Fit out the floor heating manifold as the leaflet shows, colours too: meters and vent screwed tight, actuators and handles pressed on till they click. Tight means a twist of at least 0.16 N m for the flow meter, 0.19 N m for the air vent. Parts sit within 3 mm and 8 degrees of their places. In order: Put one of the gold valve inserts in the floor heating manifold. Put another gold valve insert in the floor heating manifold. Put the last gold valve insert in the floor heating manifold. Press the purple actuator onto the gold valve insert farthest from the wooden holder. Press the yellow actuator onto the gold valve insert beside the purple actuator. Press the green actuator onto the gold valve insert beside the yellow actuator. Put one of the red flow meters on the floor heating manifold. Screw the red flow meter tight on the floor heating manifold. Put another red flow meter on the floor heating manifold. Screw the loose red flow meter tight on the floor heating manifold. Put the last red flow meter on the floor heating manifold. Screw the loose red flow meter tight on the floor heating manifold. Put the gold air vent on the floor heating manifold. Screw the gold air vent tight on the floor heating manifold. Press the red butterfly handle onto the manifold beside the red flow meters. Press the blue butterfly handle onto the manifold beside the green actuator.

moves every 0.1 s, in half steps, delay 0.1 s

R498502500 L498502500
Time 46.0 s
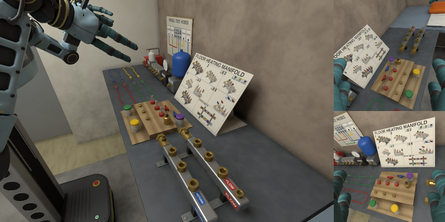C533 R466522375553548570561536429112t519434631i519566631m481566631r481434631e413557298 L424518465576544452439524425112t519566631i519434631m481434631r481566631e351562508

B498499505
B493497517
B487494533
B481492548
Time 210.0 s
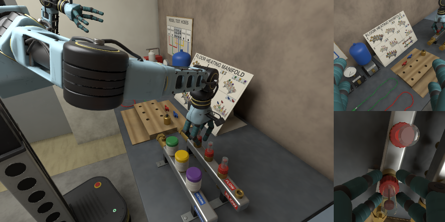C533 R526603363500600500419500441017t518483631i519516631m481517631r481483631e473525313 L411518482589544485473524407112t519566631i519434631m481434631r481566631e327562493

hold
R498502500500504500500t500505500i500495500m500495500r500505500
R498502500500506500500
R498502500500508500500t500505500i500495500m500495500
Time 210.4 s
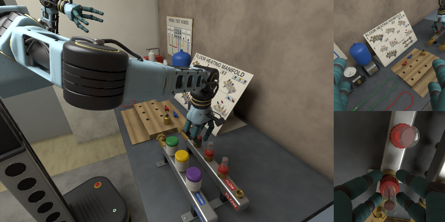C533 R526603363500600500419500441015t518484631i519516631m481516631r481484631e473525313 L411518482589544485473524407112t519566631i519434631m481434631r481566631e327562493

R498500498500510500500t500505500i500495500m500495500r500505500
R498500498500510500500t500505500i500495500m500495500r500505500
R498500500500510500500t500505500i500495500m500495500r500505500
R498502500500510500500t500500499i500494500m500500499r500499500
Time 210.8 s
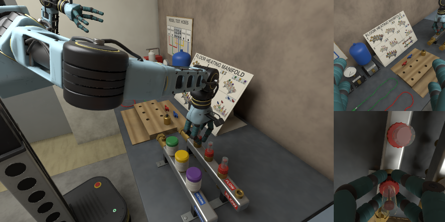C533 R526603363500600500416500446003t518490631i519510631m481510631r481489631e473525313 L411518482589544485473524407112t519566631i519434631m481434631r481566631e327562493

R498502500500516500500t500509495i500486493m500486493r500514493
R498502500500552500500t500518490i500474483m500473484r500526484
R498500500500592500500i500475483m500474484r500527484
R498500500500620498500t500518490i500473481m500474483r500527482
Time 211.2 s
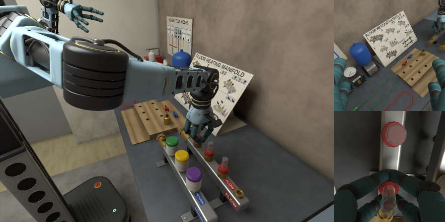C533 R526603363499600500410500457000t519494630i519505630m481505629r481493630e473525313 L411518482589544485473524407112t519566631i519434631m481434631r481566631e327562493

R498500498500632498500t500520489i500471479m500472480r500529480
R498500498500636500500t500522487i500468475m500469477r500532477
R500500498500636500500
R500500498500636502500t499521487
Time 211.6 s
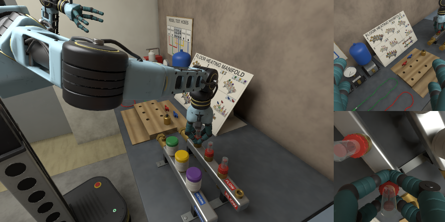C533 R526603363500600500405500531000t519495629i519505630m481505629r481494629e473525313 L411518482589544485473524407112t519566631i519434631m481434631r481566631e327562493

R498498498500636500500
R498498498500636500500
R498500498500634500500
R498498498500634500500e502496500
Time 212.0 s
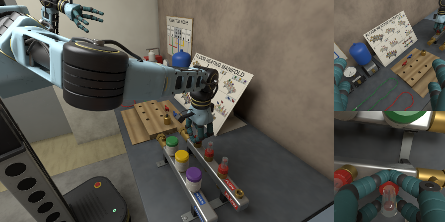C533 R526603363500600500458500591000t519495629i519505630m481505629r481494629e473525313 L412518482589544485473524407112t519566631i519434631m481434631r481566631e327562493

R498498498500636500500
R498498498500636500500
R498500498500636500500
R498500498500636500500
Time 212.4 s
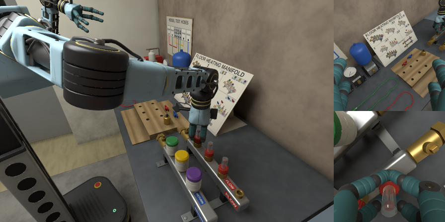C533 R526603363500600500537500593000t519495629i519505630m481505629r481494629e473525313 L412518482589544485473524407112t519566631i519434631m481434631r481566631e327562493

R498500498500636500500
R498500498500636500500
R498498498500636500500
R498498498500636500500
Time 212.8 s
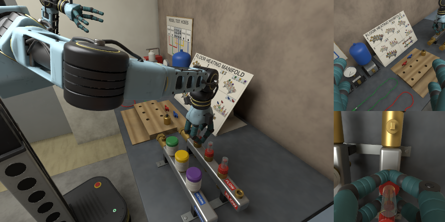C533 R526603363500600500593500536000t519495629i519505630m481505629r481494629e473525313 L412518482589544485473524407112t519566631i519434631m481434631r481566631e327562493

R498500498500636500500
R498500498500634500500
R498498498500634500500
R498498498500636500500
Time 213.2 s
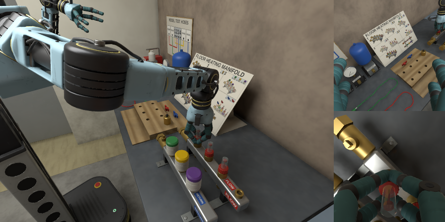C533 R526603363500600500590500457000t519495629i519505630m481505629r481494629e473526313 L412518482589544485473524407112t519566631i519434631m481434631r481566631e327562493

R498498498500636500500
R498500500500636500500
R498500500500636500500e502490498
R498500500500636500500
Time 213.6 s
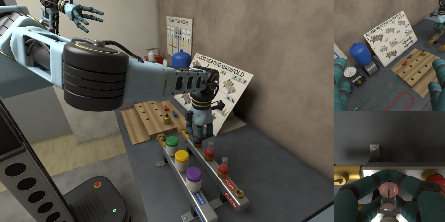C533 R526603363500600501530501405000t519495629i519505630m481505629r481494629e473526313 L412518482589544485473524407112t519566631i519434631m481434631r481566631e327562493

R498498500498628500500
R498498500498590500500
R498498500500546500500
hold
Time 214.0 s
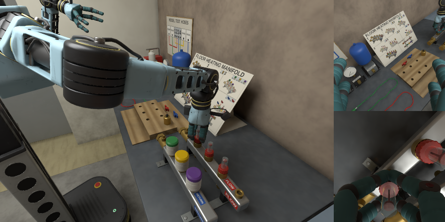C533 R526603363500600500458500409000t519495629i519505630m481505629r481494629e473525313 L412518482589544485473524407112t519566631i519434631m481434631r481566631e327562493

Rt499518490i500472480m500473482r500527482
hold
R498498500500500500500
R498500500500498500500t500516491i500475483m500476484r500525484
R498500500500496500500t500505496i500488492m500489493r500512493
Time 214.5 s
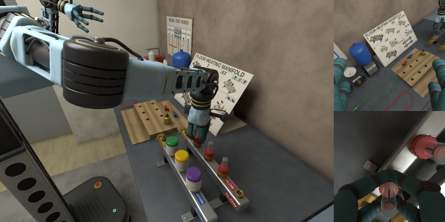C533 R526603363500600501452500412000t519495629i519505630m481505629r481494629e473525313 L412518482589544485473524407112t519566631i519434631m481434631r481566631e327562493

R498498500500492500500t500493501i500505499m500505500r500496500
R498498498500490500500t499489502i500511501m500511502r500490502
R498498498500468500500i500512501m500513502r500489501
R498500498500426500500t499493501i500511501m500512502r500489501
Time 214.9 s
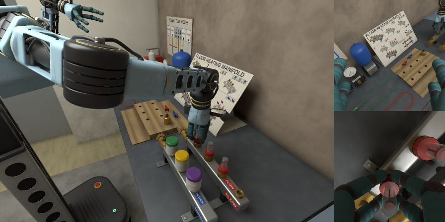C533 R526603363500600500457500410008t519487630i519511630m481511630r481489630e473525313 L412518482589544485473524407112t519566631i519434631m481434631r481566631e327562493

R498502500500390500500i500505501m500506501r500495501
R498502500500370500500t500499500i500501500m500501500r500499500
R498502500500366500500i500499500m500498500r500501500
R498502498502364500500r500502500
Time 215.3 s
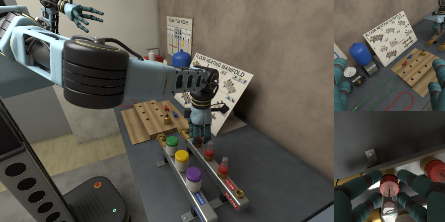C533 R526603363500600500519500402019t518483631i519518631m481518631r481482631e473525313 L411518482589544485473524407112t519566631i519434631m481434631r481566631e327562493

R498502498502364500500
R498500498502362500500i500499500r500501500
R498500500502362498500
R500500500500364498500
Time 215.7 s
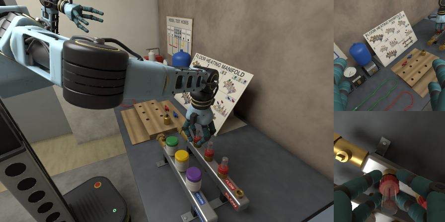C533 R526603363500600500585501448018t518483631i519517631m481517631r481483631e473525313 L411518482589544485473524407112t519566631i519434631m481434631r481566631e327562493

R500502500500364500500
R498502498500364500500
R498502498500362500500
R498500500500362500500
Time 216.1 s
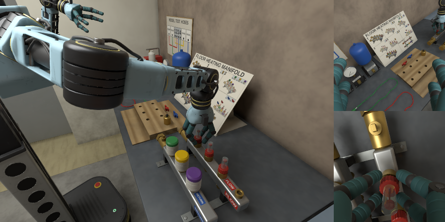C533 R526603363500600500596500527017t518483631i519517631m481517631r481483631e473525313 L411518482589544485473524407112t519566631i519434631m481434631r481566631e327562493

R498500500500362500500
R500502500500364500500
R500502500502364500500
R498502498502364500500
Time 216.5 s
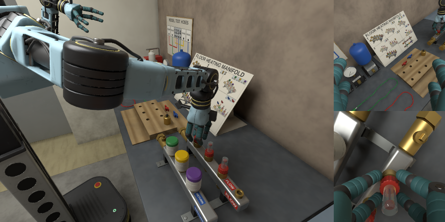C533 R526603363500600500545500589017t518483631i519517631m481517631r481483631e473525313 L411518482589544485473524407112t519566631i519434631m481434631r481566631e327562493

R498500498500362500500
R498500500500362498500
R498500500500362498500
R498502500500364500500
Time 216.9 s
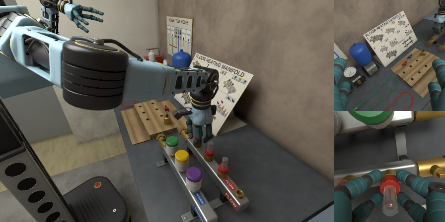C533 R526603363500600501464499593017t518483631i519517631m481517631r481483631e473525313 L411518482589544485473524407112t519566631i519434631m481434631r481566631e327562493

R498502500500364500500
R498502500500364500500
R498500498500362500500
R498500498500362498500
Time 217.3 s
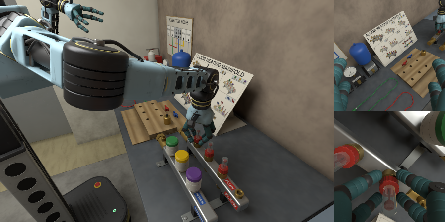C533 R526603363500600500407500537017t518483631i519517631m481517631r481483631e473525313 L411518482589544485473524407112t519566631i519434631m481434631r481566631e327562493

R498500498502364498500
R498502500502364500500
R500502500500388500500
R500502500500432500500
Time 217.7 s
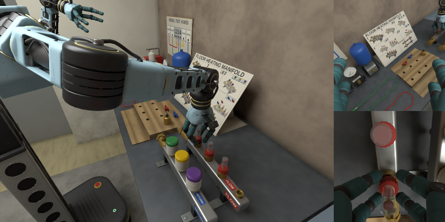C533 R526603363500600501409500458017t518483631i519517631m481517631r481483631e473525313 L411518482589544485473524407112t519566631i519434631m481434631r481566631e327562493

R498500500500470498500
hold
R498500498
hold
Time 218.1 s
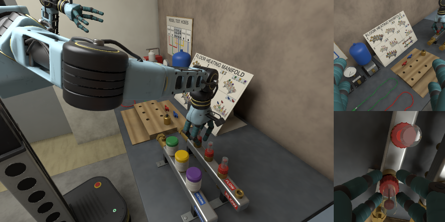C533 R526603363500600500420500440017t518483631i519517631m481517631r481483631e473525313 L411518482589544485473524407112t519566631i519434631m481434631r481566631e327562493

Rt500505500i500495500m500495500r500505500
R498502500500504500500
R498502500500508500500t500505500m500495500r500505500
R498502500500510500500t500505500i500495500m500495500r500505500
R498500500500510500500t500505500i500495500m500495500r500505500
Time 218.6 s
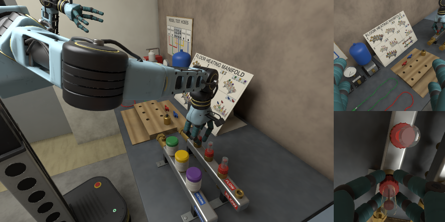C533 R526603363500600500419500441009t518488631i519513631m481512631r481488631e473525313 L411518482589544485473524407112t519566631i519434631m481434631r481566631e327562493

R498500498500510500500t500505500m500495500r500505500
R498500498500510500500t500505500i500500499m500495500r500506500
R498502498500510500500t500506498i500492497m500492497r500508497
R498502498500516500500t500515492i500478489m500478488r500522488
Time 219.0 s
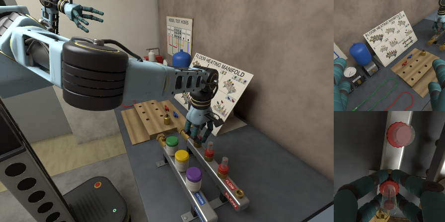C533 R526603363500600500416500446002t518491632i519510631m481509632r481491632e473525313 L411518482589544485473524407112t519566631i519434631m481434631r481566631e327562493

R498502498500552500500t500523486i500467479m500467477r500533477
R498500500500592500500t500518490i500474485m500473483r500527483
R498500500500620500500
R500500498500632500500t499519489i500473482m500471481r500529481
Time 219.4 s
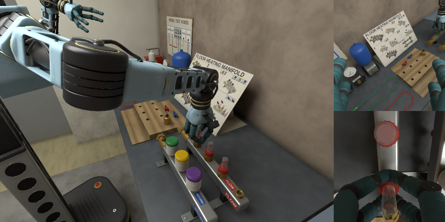C533 R526603363500600500404500471000t519495630i519505630m481505630r481495630e473525313 L411518482589544485473524407112t519566631i519434631m481434631r481566631e327562493

R500500498500636500500t499521487i500470478m500468477r500531477
R498500498500636500500t499523485i500467475m500466474r500534474
R498500498500636500500
R498500498500636502500
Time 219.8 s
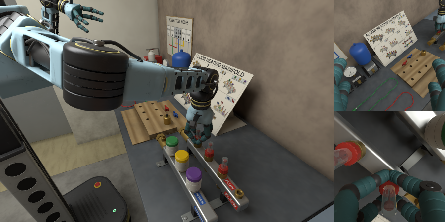C533 R526603363500600500413500549000t519495630i519505630m481505630r481495630e473526313 L411518482589544485473524407112t519566631i519434631m481434631r481566631e327562493

R498500498500636502500
R498500498500636500500
R498500498500636500500
R498500498500636500500
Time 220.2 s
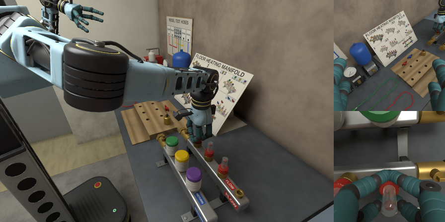C533 R526603363500600500476500597000t519495630i519505630m481505630r481495630e473526313 L412518482589544485473524407112t519566631i519434631m481434631r481566631e327562493

R498500498500636500500
R498500498500636500500
R498500498500636500500
R498500498500636500500
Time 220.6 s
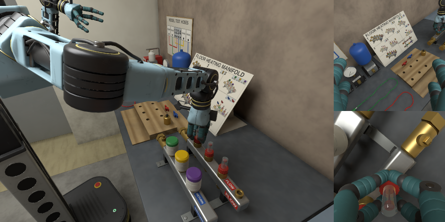C533 R526604363500600500555500584000t519495630i519505630m481505630r481495630e473526313 L411518482589544485473524407112t519566631i519434631m481434631r481566631e327562493

R498500498500636500500
R498500498500636500500
R498500498500636500500
R498500498500636500500
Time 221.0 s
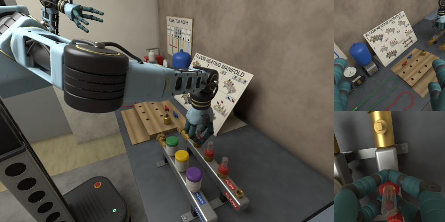C533 R526604363500600500599500517000t519495630i519505630m481505630r481495630e473526313 L412518482589544485473524407112t519566631i519434631m481434631r481566631e327562493

R498500498500636500500
R498500498500634500500
R498500498500634500500
R498500500500636500500
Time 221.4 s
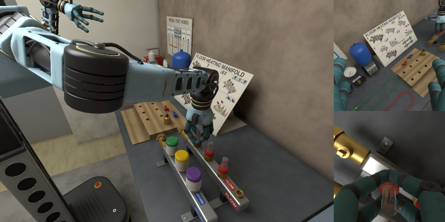C533 R526604363500600500580500440000t519495630i519505630m481505630r481495630e473526313 L411518482589544485473524407112t519566631i519434631m481434631r481566631e327562493

R498500500500636500500
R498500500500636500500
R498500500500636500500
R498500498500628500500
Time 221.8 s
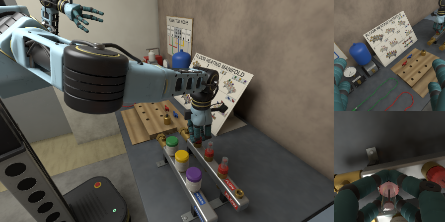C533 R526604363500600501510501401000t519495630i519505630m481505630r481495630e473527313 L411518482589544485473524407112t519566631i519434631m481434631r481566631e327562493

R498500498500590500500
R498500498500548500500
hold
Rt499518489i500473482m500472481r500528481
